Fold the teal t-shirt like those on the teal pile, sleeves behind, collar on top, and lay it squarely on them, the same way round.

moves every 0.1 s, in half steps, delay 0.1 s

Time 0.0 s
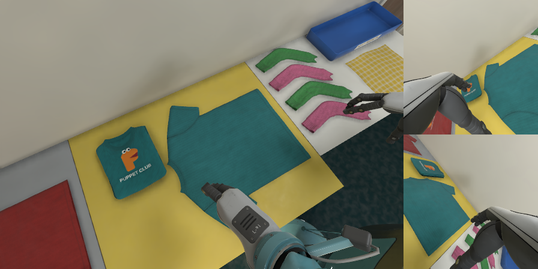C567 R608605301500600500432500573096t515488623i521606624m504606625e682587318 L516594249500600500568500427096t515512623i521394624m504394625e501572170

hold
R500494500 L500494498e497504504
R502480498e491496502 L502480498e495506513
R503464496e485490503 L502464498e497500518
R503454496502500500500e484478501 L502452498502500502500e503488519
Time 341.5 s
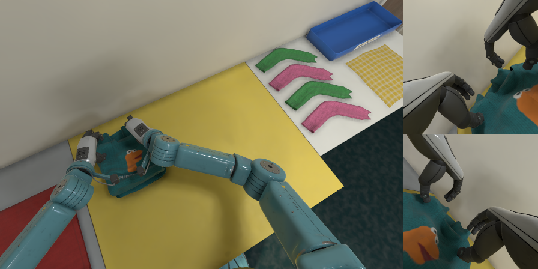C567 R444655315474593527435462566044t516517624i521577625m504576625e543629269 L414654302489592536526538411043t515482624i521424625m504424625e397610195

R500524500505500505500 L500524502508500501500
R500518500505500505500 L500520500506500501500
R500514500 L500516500504500501500
R500508502 L500508500
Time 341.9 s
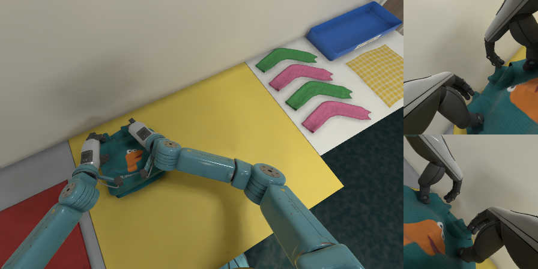C567 R444659315471591530437458565044t516517624i521577625m504576625e544631267 L414658302489591541526542413043t515482624i521424625m504424625e398613194

hold
R500502500t499500500 L500502500
Lt500501501
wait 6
Lt500501499
hold
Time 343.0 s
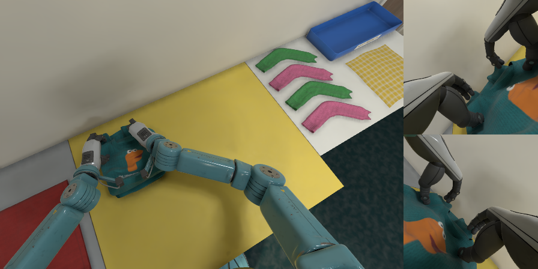C567 R444659315471591530437458565044t515518624i521577625m504576625e544632267 L414659302488591541525542413044t515483624i521424625m504424625e399614194

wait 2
R500500502 L500500502
R497500504 L498500502
R493500507 L495500503
R491500506 L495500505t500500501
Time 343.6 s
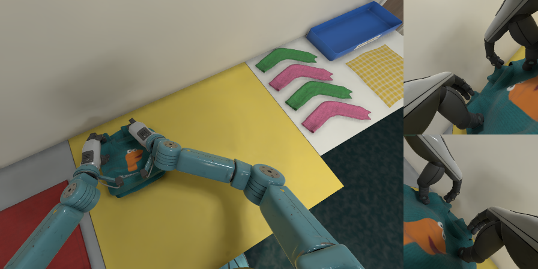C567 R443659316471591530437458565044t515517624i521577625m504576625e544631267 L414659303488591541525542413044t515483624i521424625m504424625e399614194

R490500508 L495500505
R490500508t500500501 L495500505
R490500510 L493500507t500499500
R490500510 L495500507
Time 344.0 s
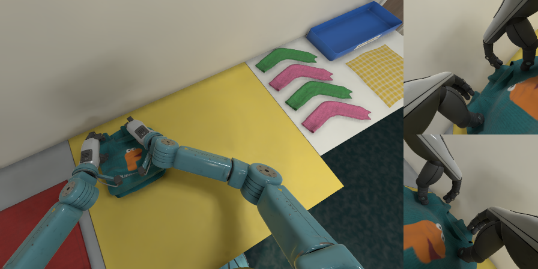C567 R441659318471591530437458565044t515517625i521577625m504576625e541630268 L412659304488591541526542413044t515483625i521424625m504424625e399613195

R490502510 L495500507
R490500508 L495500507
R490500508t500501499 L493500505
R490500508 L495502505
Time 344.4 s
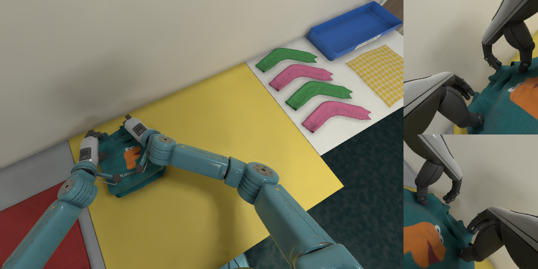C567 R439659320471591530437458565044t515517625i521577625m504576625e539629268 L411659305488591541526542413044t515483625i521424625m504424625e399613196

R493502507 L495502503
R495500505 L497500504
hold
Rt501500500
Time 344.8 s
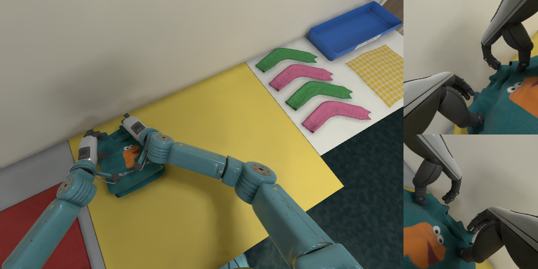C567 R438659321471591530437458565044t516517624i521577625m504576625e537629268 L411659306488591541526542413044t515483625i521424625m504424625e400613196

hold
hold
hold
hold
Rt500501500 Lt500499499
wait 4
Rt499500500
Lt500500501
hold
hold
Lt499500500
hold
hold
R498502502
R495502503t500501500 L498500502
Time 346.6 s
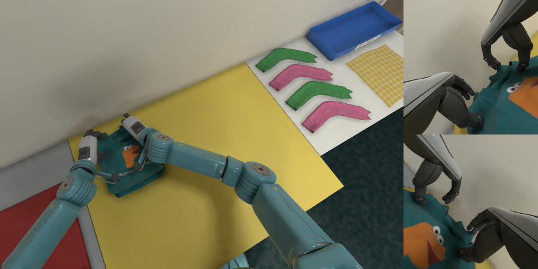C567 R438659321471591530437458565044t515517624i521577625m504576625e537629268 L411659306488591541526542413043t515483624i521424625m504424625e400613196

R493500505 L495500505
R493500507 L495500507
R492500509 L495500505
R490500508 L493500505
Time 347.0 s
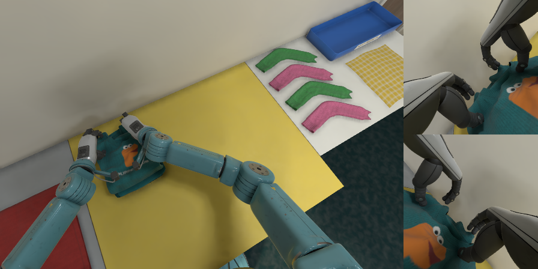C567 R436659322471591530437458565044t515518624i521577625m504576625e535628268 L410659307488591541525542413044t515483624i521424625m504424625e400612197

R488500508 L493502507
R488500508 L493502507
R490500508 L495500505
R492500509 L495500505
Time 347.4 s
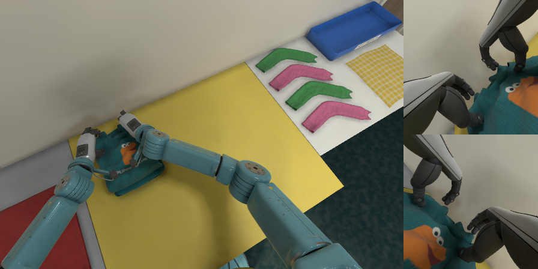C567 R434659324471591530437458565044t515518624i521577625m504576625e533626268 L408659308488591541526542413044t515483624i521424625m504424625e400612198

R495502507t501500500 L495502505
R495500505
L498500502
hold
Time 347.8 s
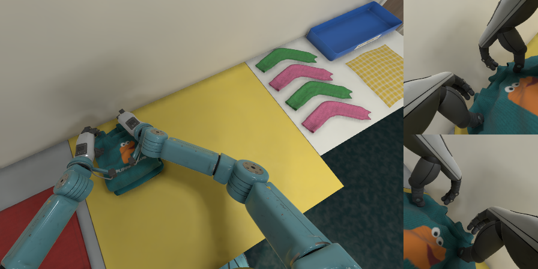C567 R433659325471591530437458565044t516517624i521577625m504576625e531626269 L408659308488591541526542413044t515483624i521424625m504424625e401612198

Lt500500499
hold
Rt500501500
hold
Lt500500501
hold
L500500500t500499501
R500496500t499500500 L500496500
R500492500 L500492500
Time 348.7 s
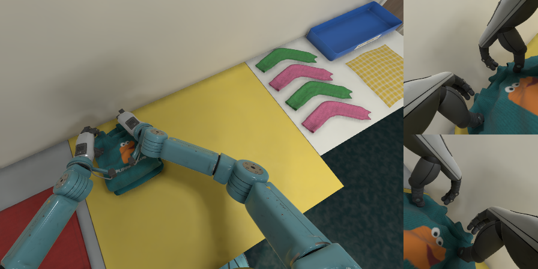C567 R433658325471591530437458565044t515517624i521577625m504576625e531626269 L408658308488591541526542413044t515483625i521424625m504424625e401612198

R500488500e502492509 L500488500
R500486500 L500486500498500500500
R502482500498500500500 L500482500
R502482500498500498500 L500482500
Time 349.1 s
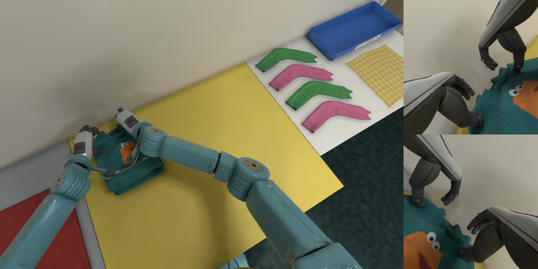C567 R433655325471591530437459565044t515517624i521577625m504576625e532624270 L408655308488591540526542413043t515482625i521424625m504424625e400610198

R502480502 L498480498498500500500
R502478500498500498500 L498478498
R504476501 L500478498498500500500e489480502
R506478499498500500500 L500478498498500500500
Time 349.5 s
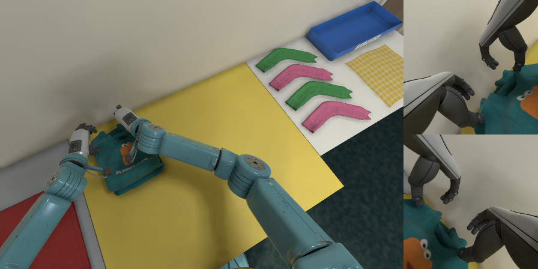C567 R434651325472592529436460565044t515517624i521577625m504576625e532622272 L408651308489591539526541412043t515482625i521424625m504424625e398607198

R506478499498500500500 L501478496498500500500
R506476499496500497500 L499478496496500499500
R506476499493498495500 L499478494493502497500
R509478496491498492500 L500476492489502494500
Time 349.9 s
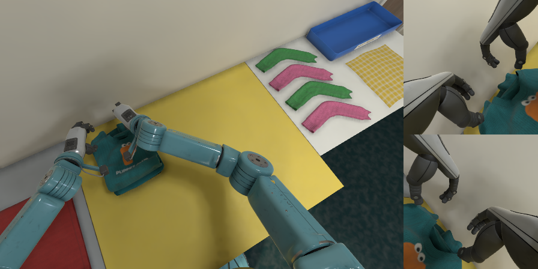C567 R435646324474593526435463566044t515517624i521577625m504576625e533620274 L408646307490593536526538411043t515482625i521424625m504424625e396603198

R514478492489498492500 L503478486487502493500
R519478487489498492500 L506478481489502496500
R522478482489498492500 L507478475489502496500
R524478480489498494500 L507478471487502493500
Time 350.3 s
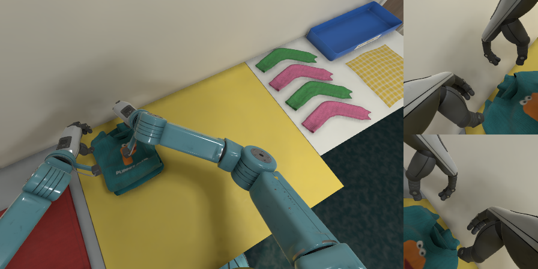C567 R440641321479596518432473568044t515517624i521577625m504576625e535617276 L409641302495596527526528407043t515482625i521424625m504424625e393598197

R527478477489498494500 L510478469487504493500
R529482473489498492500 L511480465489502494500
R532482471489496492500e524488513 L511482461489502494500e483478483
R532482469489496492500 L511484461489502496500
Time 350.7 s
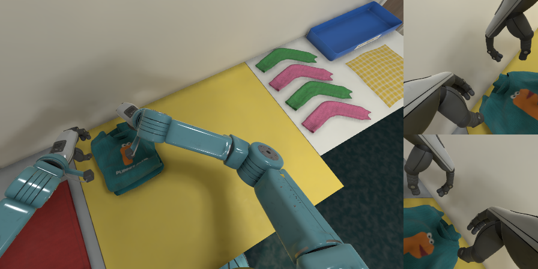C567 R446637315484598510429481568044t515517624i521577625m504576625e539616278 L411637294499598519525519405043t515482625i521424625m504424625e390594194

R534484470491498494500 L514484460489502496500
R534488470491500494500 L514486460491502496500
R532488469491498494500 L511486461491502494500
R532488469491498494500 L511488461491502494500
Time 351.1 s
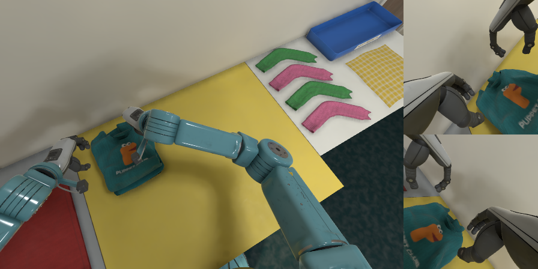C567 R454634308488599504428489568044t515517624i521577625m504576625e544615280 L414634285503599512524511404043t515482625i521424625m504424625e387591190

R530490471493498495500 L511490463491502496500
R527492475493498495500 L510492467493502497500
R525492476493498495500 L509494471493502497500
R522494480495500495500 L509494475
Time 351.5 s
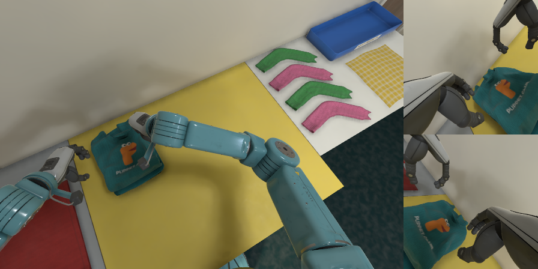C567 R460632302492600499427494568044t515517624i521577625m504576625e548615280 L417633278505600507523505403043t515482625i521424625m504424625e384590187

R517496483496500497500 L508494479496500499500
R512498490 L503496484496500499500
R505498495
R500500498498500498500
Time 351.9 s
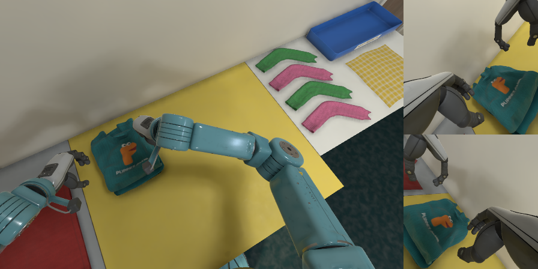C567 R462632300492600498427496568044t515517624i521577625m504576625e550615280 L417632275506600505523504403043t515482625i521424625m504424625e384590185

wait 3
L502500500
hold
L502500500
hold
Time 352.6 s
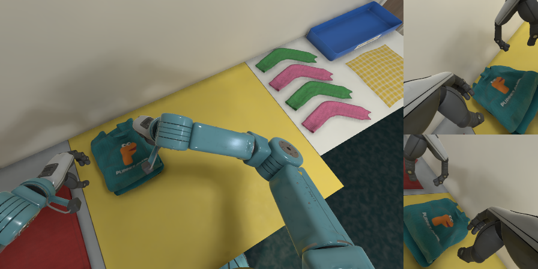C567 R462632300493600497427497568044t515517624i521577625m504576625e549615280 L418632275506600505523504403043t515482625i521424625m504424625e384590185

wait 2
R500502500500498502500t500505500i500496500m500495500 L502500502t500494500i500504501m500505500
R498502498 L506500503502502498500
R498502498501498504500t500505500i500496500m500495500 L507502503504504499500t500494500i500505500m500505500
R497504495501496504500t500504500i500496500m500495500 L508502501504504499500t500495500i500507500m500505500e498498498
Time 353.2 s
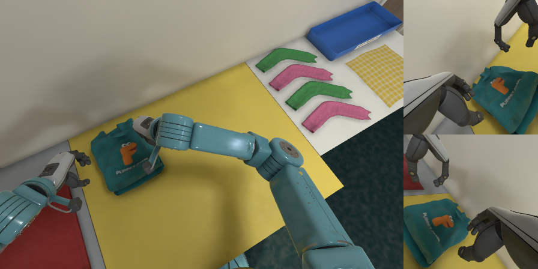C567 R461632300492600497426496567036t515521624i521573625m504572625e550616280 L418632276506600506522505403035t515477625i521427626m504428625e384590186

R497506495501494504500t500504500i500496500m500495500 L510502502504506499500t500495500i500507500m500505500
R497506495501494504500t500504500i500496500m500495500 L511504504505506497500t500495500i500506500m500505500
R495508493501494506500t500505500i500496500m500495500 L513508505505508497500t500494500i500507500m500505500
R493510493500494508500t500505500i500496500m500495500 L513508505507508497500t500495500i500507500m500505500
